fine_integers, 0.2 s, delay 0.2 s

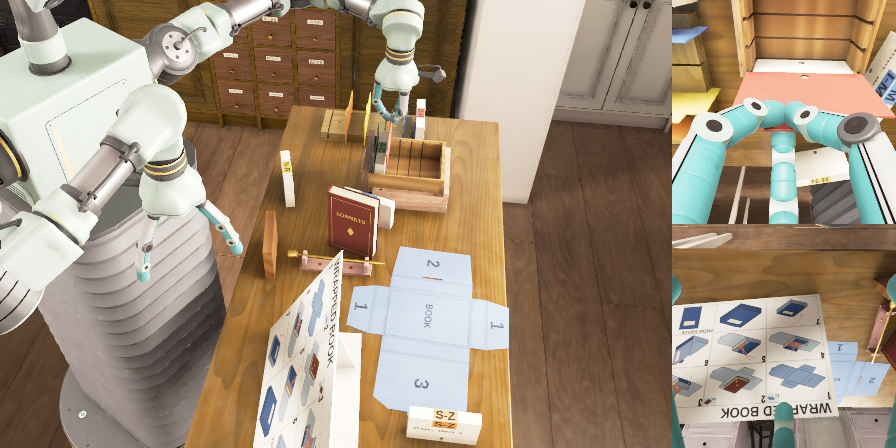R 378 -60 348, 0 0 -100, 0 100 0, 142, tips 0 -82 147, 71 41 147, -71 41 147. L 338 582 190, -2 -2 -100, 88 -48 -1, 0, tips 0 7 146, 6 -3 145, -8 -5 147. Base. Camera 985 -456 1098, -43 55 -72, 79 61 0
37752,-5952,34844,3,-31393,30,14210,0,-8182,14668,7071,4081,14673,-7069,4080,14675,33823,58163,18957,27026,15962,-457,0,0,705,14593,647,-279,14544,-786,-495,14652,0,0,0

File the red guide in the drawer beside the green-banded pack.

37771,-5933,34842,4,-31387,26,14210,0,-8180,14669,7068,4079,14675,-7068,4079,14675,33674,58028,18331,26979,16009,-597,0,0,-378,14006,-682,416,13665,768,482,13621,4,-4,-4
